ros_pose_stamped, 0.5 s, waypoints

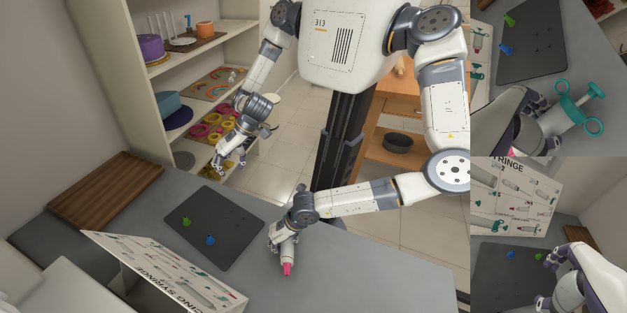R 499 -70 258, 0 2 -100, 93 -38 -1, 49, tips 15 15 124, 24 78 125, 6 78 125, -10 40 66, -22 39 59. L 459 152 35, -20 25 -95, -56 76 32, 36, tips 15 -20 124, 22 -71 125, 4 -71 125, -12 -72 121, -28 -69 109. Camera 840 399 787, -47 -61 -64, -76 65 -6
right_pose: {position: {x: 0.4993, y: -0.0700, z: 0.2577}, orientation: {x: -0.830, y: -0.557, z: -0.004, w: 0.009}}
right_gripper: {position: 0.0488}
right_thumb: {thumb_x: 0.0145, thumb_y: 0.0145, thumb_z: 0.1240}
right_index: {index_x: 0.0241, index_y: 0.0783, index_z: 0.1254}
right_middle: {middle_x: 0.0059, middle_y: 0.0785, middle_z: 0.1254}
right_ring: {ring_x: -0.0098, ring_y: 0.0401, ring_z: 0.0659}
right_little: {little_x: -0.0216, little_y: 0.0389, little_z: 0.0595}
left_pose: {position: {x: 0.4589, y: 0.1525, z: 0.0353}, orientation: {x: 0.308, y: -0.937, z: -0.153, w: 0.058}}
left_gripper: {position: 0.0359}
left_thumb: {thumb_x: 0.0155, thumb_y: -0.0203, thumb_z: 0.1244}
left_index: {index_x: 0.0215, index_y: -0.0711, index_z: 0.1254}
left_middle: {middle_x: 0.0044, middle_y: -0.0712, middle_z: 0.1253}
left_ring: {ring_x: -0.0125, ring_y: -0.0717, ring_z: 0.1212}
left_little: {little_x: -0.0276, little_y: -0.0686, little_z: 0.1091}

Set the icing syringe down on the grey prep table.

right_pose: {position: {x: 0.4992, y: -0.0700, z: 0.2576}, orientation: {x: -0.830, y: -0.557, z: -0.004, w: 0.009}}
right_gripper: {position: 0.0489}
right_thumb: {thumb_x: 0.0146, thumb_y: 0.0142, thumb_z: 0.1241}
right_index: {index_x: 0.0236, index_y: 0.0785, index_z: 0.1254}
right_middle: {middle_x: 0.0059, middle_y: 0.0790, middle_z: 0.1254}
right_ring: {ring_x: -0.0099, ring_y: 0.0400, ring_z: 0.0660}
right_little: {little_x: -0.0214, little_y: 0.0389, little_z: 0.0596}
left_pose: {position: {x: 0.4611, y: 0.1530, z: 0.0244}, orientation: {x: 0.308, y: -0.937, z: -0.153, w: 0.057}}
left_gripper: {position: 0.0209}
left_thumb: {thumb_x: 0.0166, thumb_y: -0.0524, thumb_z: 0.1143}
left_index: {index_x: 0.0208, index_y: -0.0541, index_z: 0.1211}
left_middle: {middle_x: 0.0044, middle_y: -0.0628, middle_z: 0.1228}
left_ring: {ring_x: -0.0123, ring_y: -0.0677, ring_z: 0.1204}
left_little: {little_x: -0.0273, little_y: -0.0674, little_z: 0.1090}
